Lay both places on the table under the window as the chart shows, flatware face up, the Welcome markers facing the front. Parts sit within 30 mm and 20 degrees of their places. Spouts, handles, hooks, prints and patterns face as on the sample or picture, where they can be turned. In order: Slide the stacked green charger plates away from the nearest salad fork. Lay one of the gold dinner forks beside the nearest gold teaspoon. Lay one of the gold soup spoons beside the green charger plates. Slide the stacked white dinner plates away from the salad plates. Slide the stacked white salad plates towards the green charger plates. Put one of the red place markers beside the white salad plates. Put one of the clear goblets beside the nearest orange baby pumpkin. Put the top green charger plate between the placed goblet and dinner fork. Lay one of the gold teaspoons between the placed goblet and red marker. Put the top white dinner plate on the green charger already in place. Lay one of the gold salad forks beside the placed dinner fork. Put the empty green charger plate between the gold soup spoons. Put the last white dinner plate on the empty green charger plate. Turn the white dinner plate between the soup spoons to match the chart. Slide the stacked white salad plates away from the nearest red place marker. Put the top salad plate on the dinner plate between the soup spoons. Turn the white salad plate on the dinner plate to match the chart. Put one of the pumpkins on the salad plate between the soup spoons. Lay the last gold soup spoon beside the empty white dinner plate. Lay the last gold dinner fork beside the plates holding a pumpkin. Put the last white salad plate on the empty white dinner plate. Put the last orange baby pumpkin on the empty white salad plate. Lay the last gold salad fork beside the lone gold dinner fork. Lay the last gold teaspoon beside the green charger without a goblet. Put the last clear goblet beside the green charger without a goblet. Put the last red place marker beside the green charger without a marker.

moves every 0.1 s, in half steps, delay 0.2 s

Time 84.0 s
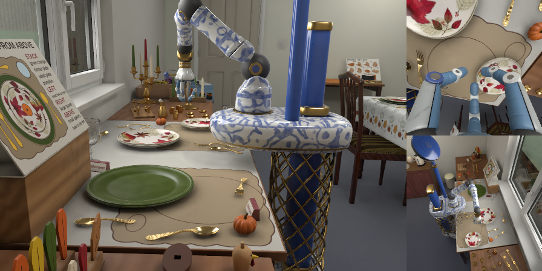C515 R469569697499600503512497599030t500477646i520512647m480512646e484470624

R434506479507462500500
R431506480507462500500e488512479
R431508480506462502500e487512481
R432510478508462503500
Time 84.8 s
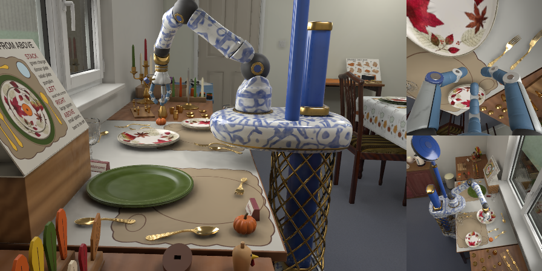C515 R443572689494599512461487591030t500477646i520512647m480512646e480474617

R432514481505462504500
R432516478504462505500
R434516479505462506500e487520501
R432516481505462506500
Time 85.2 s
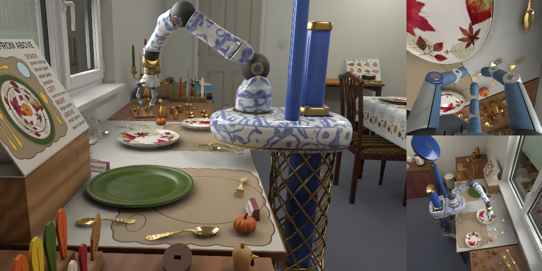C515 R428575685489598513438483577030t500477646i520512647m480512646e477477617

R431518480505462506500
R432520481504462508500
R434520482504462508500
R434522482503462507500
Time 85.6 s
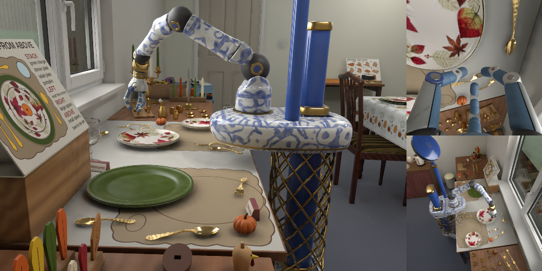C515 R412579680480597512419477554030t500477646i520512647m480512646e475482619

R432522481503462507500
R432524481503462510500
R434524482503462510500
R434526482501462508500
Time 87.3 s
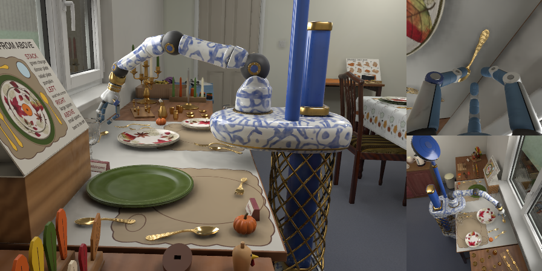C515 R382591671466594499406466500030t500477646i520512647m480512646e468504632

R482556504
R483554503
R486546502
R489532502
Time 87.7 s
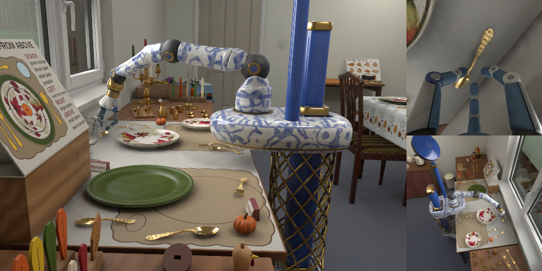C515 R378602672466594499406466499030t500477646i520512647m480512646e466516635

R492524501
R494512501
hold
R500502500t500499501
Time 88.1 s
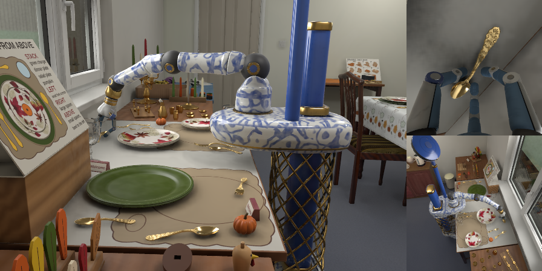C515 R376607672466594499406466499030t500477646i520512647m480512646e467524637

hold
Rt500501501i498499500m501499501
R500500500t500504501i496498500m503498501
R501498498
Rt500505500i496497500m505497500
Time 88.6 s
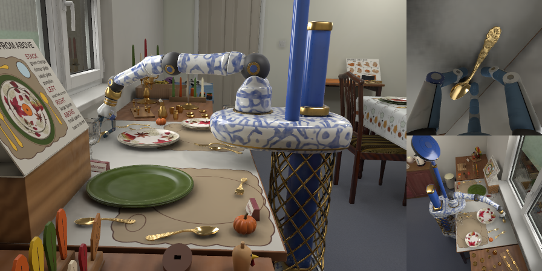C515 R376607672466594499406466499028t500479646i519511647m481511647e467524637

R503500500t500506500i496497500m505497500
R502502501t500506500i496497500m505497500
Rt500505500i495498500m505497500
Ri495498500m505497500
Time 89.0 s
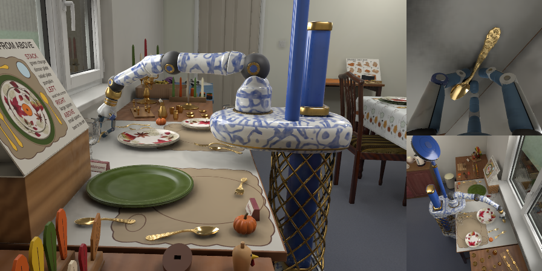C515 R377607672466594499406466499015t500486647i514508647m486508647e467523637

Rt500500499i495497499m506496499
Ri495496499m506496499
Ri495496500m506495499
Rt500503499i500499499m502498499
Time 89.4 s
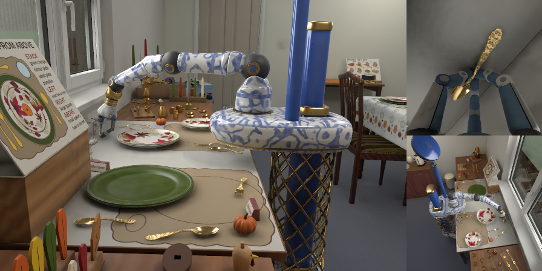C515 R377607672466594499406466499007t500486647i509506647m492506647e467523637

Rt500507498i497497497m504496497
Rt500510496i493495494m508494494
Ri492494495m508494494
hold
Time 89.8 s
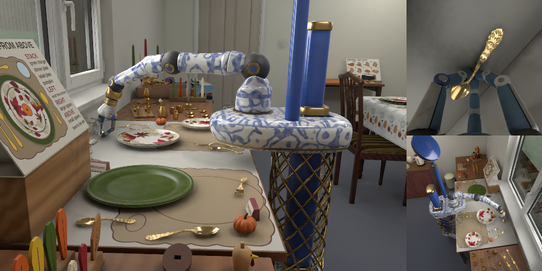C515 R377607672466594499406466499004t500487647i508505646m494505647e467523637

R502498501
R506488499
R510472500e500460483
R517448500e501436478
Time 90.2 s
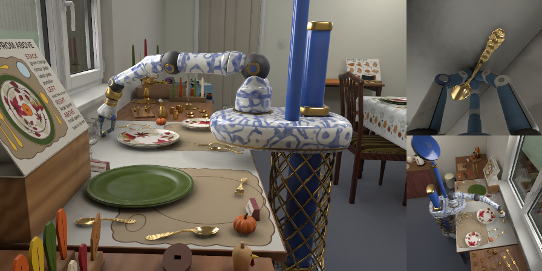C515 R377607672466594499406466499003t500487647i507505646m495505646e467521637

R524432500e505420479
R526432499500498500500e508424481
R520446500
R510470500m506494496
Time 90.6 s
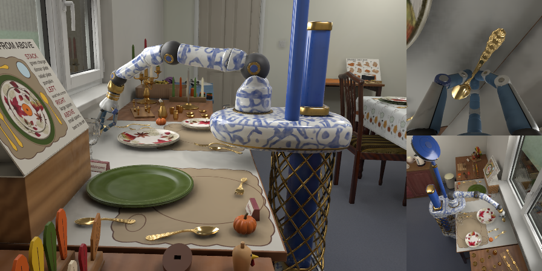C515 R381595672465594499406465498003t500487647i507505646m495505646e467507632

hold
hold
hold
B499500500
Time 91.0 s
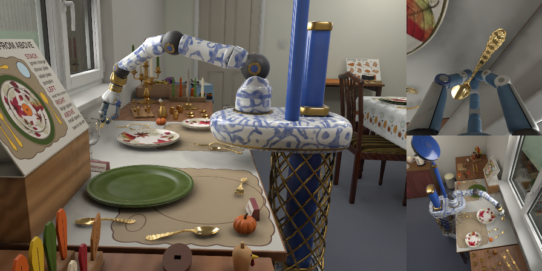C515 R383591672465594499406465498003t500487647i507505645m494504646e468503632

B492500500
B480500500
R504496501 B465501500
B452501501
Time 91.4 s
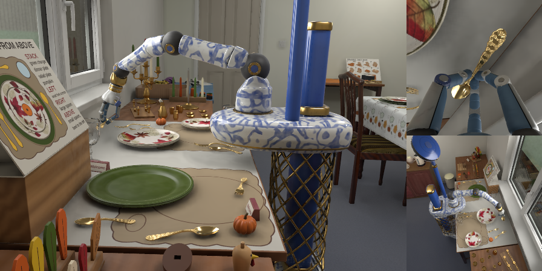C515 R384592672466594499406466498003t500487647i507505645m494504646e471503632

B443501501
B438501501
Ri493494495m505493496 B438501500
B441501500
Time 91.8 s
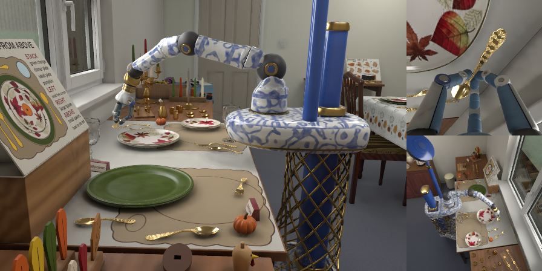C515 R405591671465594499406465498003t500487647i507505645m494504646e494503631

B447501500
B457501500
B471501500
B486501500
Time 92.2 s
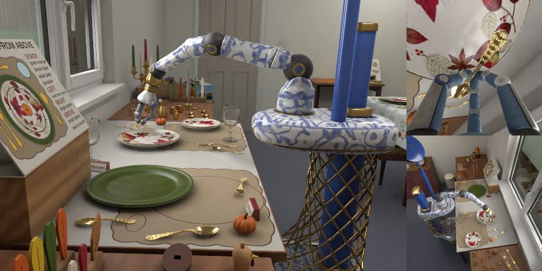C515 R429591671465594499406465498003t500487647i506505645m494504646e516503631

hold
Rt500509495i494493495m505494496
hold
hold
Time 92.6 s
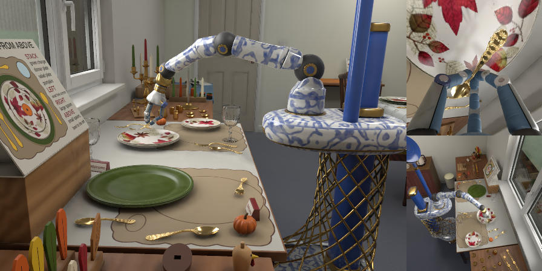C515 R434591670465594499406465498003t500487647i506505645m494504646e519503630

hold
hold
R508486489500496500500
R519474474501490498500
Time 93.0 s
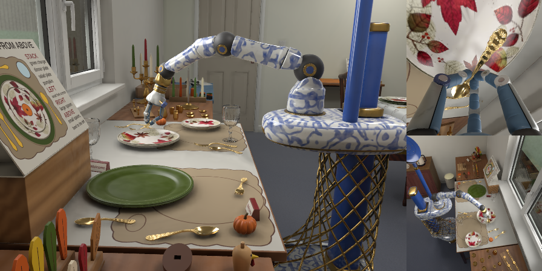C515 R434591671465594499406465498003t500486647i506504645m494504646e519503630

R535470449501480496500i495493496m505495497
R549478429499470494500
R558486416500464493500
R562490411500464493500
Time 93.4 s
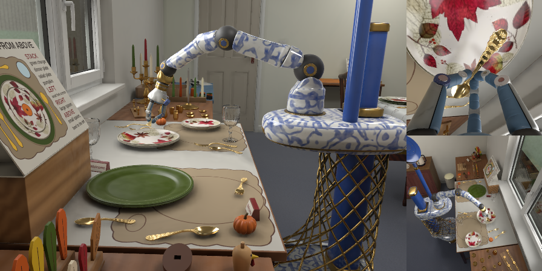C515 R439587663467594496406467488003t500486647i506504645m494504646e522492625

R563492410500464493500
R564496408500462493500
R563498410503462492500e526454460
R563498410503464492500e526460457
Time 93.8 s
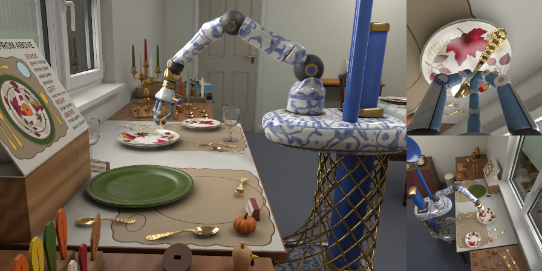C515 R452585645472595489411470465003t500486647i506504645m494504646e528479618

R563500410503464492500e526462460
R563500410502462494500m504495497e527466465
R563502410503462492500
R561502408505464494500
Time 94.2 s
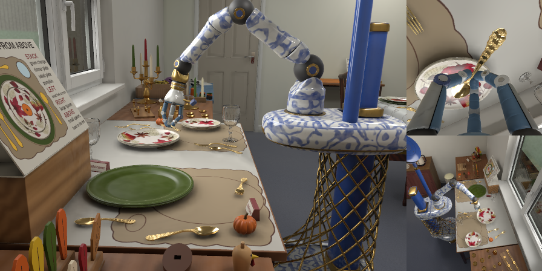C515 R465585626480597485423475442003t500486647i506504645m494504646e534470610

R560502410504464495500
R562504411504464495500
R563506412505464494500
R563506410506462495500
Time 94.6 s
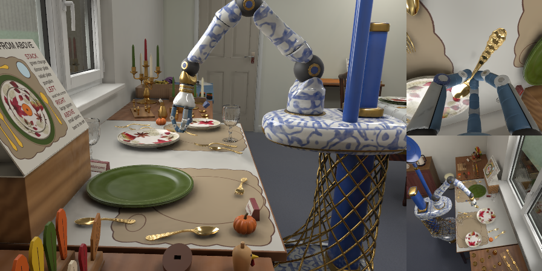C515 R478586607487598484440479423003t500486647i506504645m494504646e540465603

R563506410505462496500
R562506411505464496500
R562508411505464496500
R562510411505464496500e525496449
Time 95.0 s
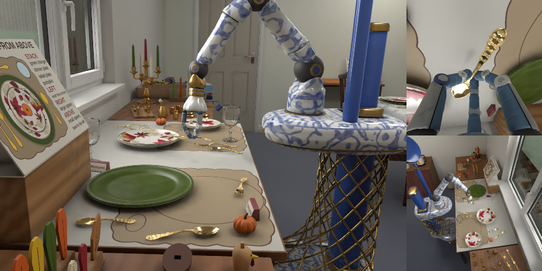C515 R491588589494599486462484409003t500486647i506504645m494504646e545461595

R562514411504464498500e523500445
R558522413506466499500e519506447
R550544427504472498500e500522453
R535562444503480500500e480538459
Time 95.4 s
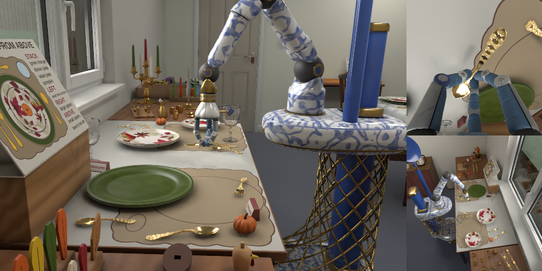C515 R504591570498599488486488402003t500486647i506504645m494504646e550461584

R520566465501488498500
R509560484
R504544495
R498526499
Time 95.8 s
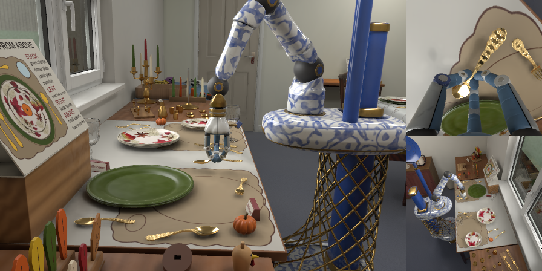C515 R511603560501600491499491400003t500486647i506504645m494504646e545470577

R500512500
hold
hold
R500498500
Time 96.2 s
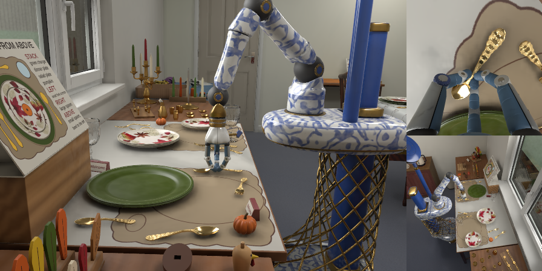C515 R511608560501600491499491400003t500486647i506504645m494504646e542472577

hold
hold
R500498497500500503500t500505498i497496498m502498499
Rt500499500i499500500m501500500
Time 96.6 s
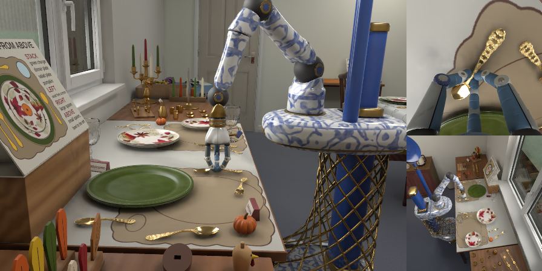C515 R511608559500600491499491400003t500486647i507504645m494504646e542472577

R500498497i501500500m499500500
R498496499t500499500i501501500m498501500
R500482500t500499499i502501499
R500464503t500498499i503501499m497501499
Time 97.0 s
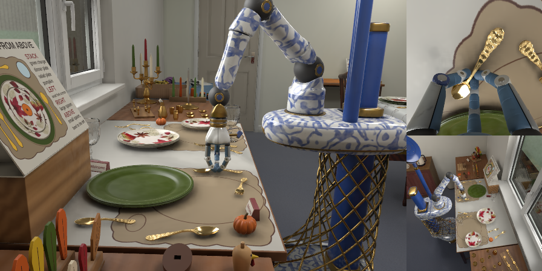C515 R511608559499600491499491400007t500484647i508505645m492505647e543472576

R501442506t500492500i509505501m490506500
R500430507t500487500i514508501m485508500
R501436506t500484500i517510502m482510501
R500452503t500483500i517510501m483510500
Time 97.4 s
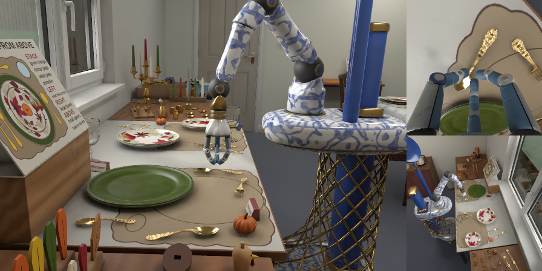C515 R511595560499600491499491400030t500474647i518510646m482511646e549464579

R499474502t500483500i517510501m483510500
R499490502t500483500i517510500m484510500
Rt500483500i517510500m484510500
Rt500483500i517510500m484509500
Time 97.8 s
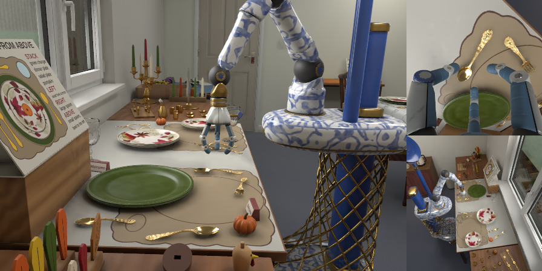C515 R511591560499600491499491400070t500455647i536521647m464521647e553460580

Rt500482500i516509500m483509500
Rt500484500i516509500m483509500
Rt500481499i516509499m484509499 B501500500
Rt500487500i515509499m486509499 B506498500
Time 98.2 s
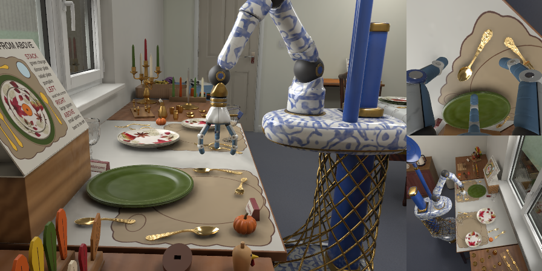C515 R511591561499600491499491400122t500430647i559534647m441534647e553461580

Rt500492500 B515496500
Rt500497500m495503500 B524493500
B532491499
R500500500 B537489499
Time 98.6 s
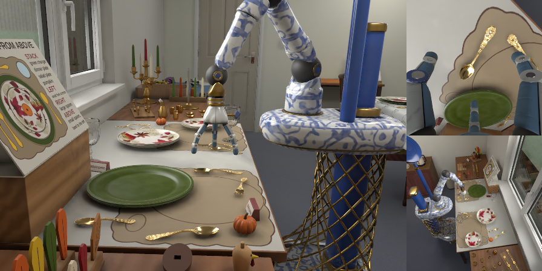C515 R505591562499600491499491400142t500418647i571541646m429541646e548461582

B541488499
B542488500
B541489500
B537490499
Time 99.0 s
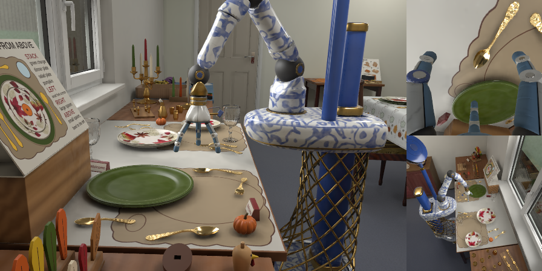C515 R487591567499600491499491400142t500418647i571541646m429541647e532461586

B531491499
B523493500
B514496500
hold
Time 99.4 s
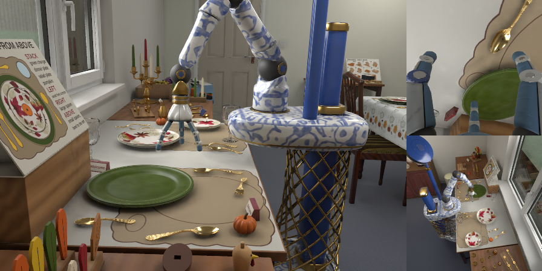C515 R475591571500600491499491400142t500418647i571541646m429541647e518461590

hold
hold
hold
hold
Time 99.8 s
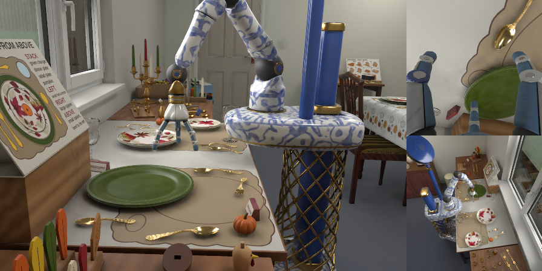C515 R474591571499600491499491400142t500418647i571541646m429541647e517461591

hold
R498496520500506500500
R492492546500514503500
R488488575500522503500
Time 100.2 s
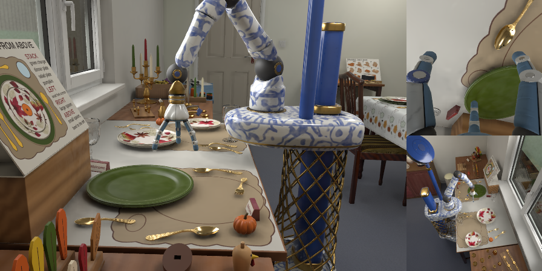C515 R474590574499600491496491401142t500418647i571541646m429541647e517460591

R485486593502528504500
R484488604502532504500
R482490608502534504500
R480494609502534504500
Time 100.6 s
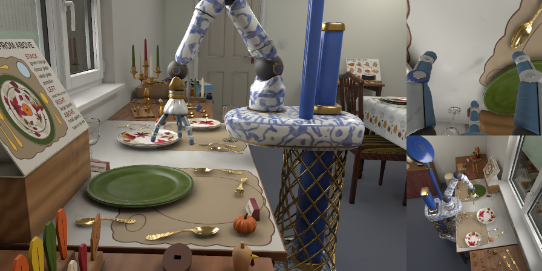C515 R471588590495600492479491403142t500418647i571541646m429541647e517457600

R482498610504534505500e491498536
R482502610504534505500e487502532
R480504609505534504500
R480508609505534504500
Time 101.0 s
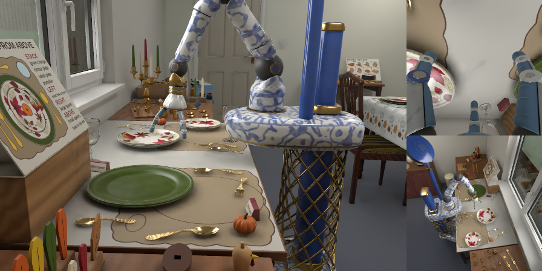C515 R467587613490599495456491411142t500418647i571541646m429541647e515456609

R482510608505532504500
R483512602505532504500
R485514593503528502500
R487512572503522502500
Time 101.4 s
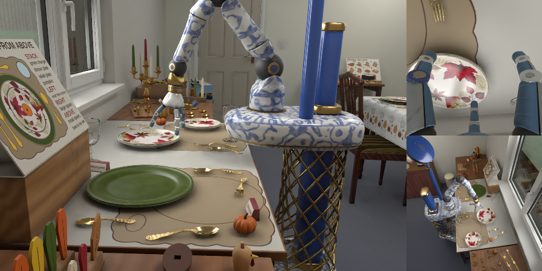C515 R463589636487599500436492423142t500418647i571541646m429541647e510459617

R491510553503516502500
R496504526502510501500
R499502509
hold
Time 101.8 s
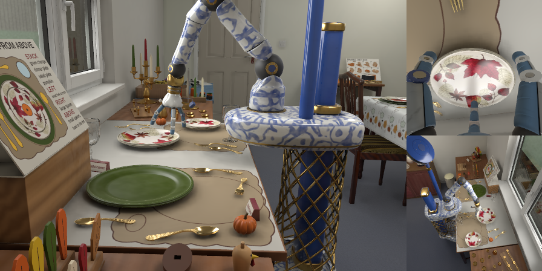C515 R461591648487599503427492432142t500418647i571541646m429541647e506461622

hold
R504518498502500501500
R505538496
R504552498
R500550500
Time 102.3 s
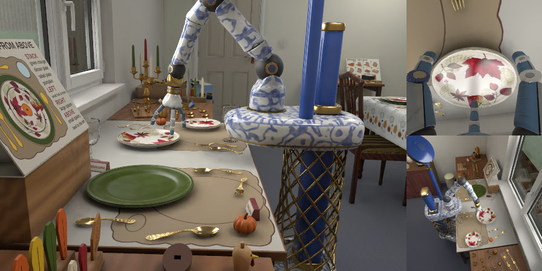C515 R461594647486599504427492432142t500418647i571541646m429541647e504463624

R493538503
R485524504
R478512506
R471504509
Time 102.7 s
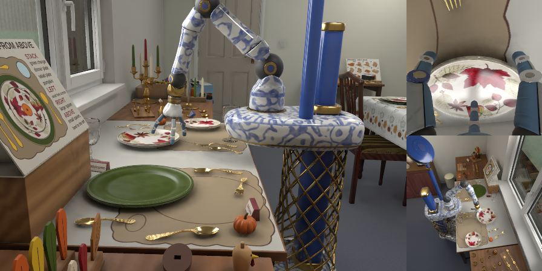C515 R460603648486599504427493432142t500418647i571541646m429541647e499469627

R455498514e483520483
R439498520
R425498522t500503501i496500501
R422500525t500504501i495500502
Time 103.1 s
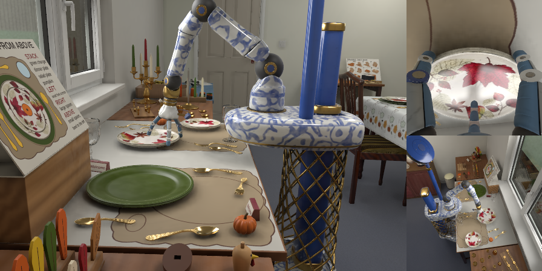C515 R453604650487599504427493432142t500415646i575541645m429541647e495473625

R422500525i494500502
R421500524t500504501
R420500526t500504502i493499503
R422500525t500504502
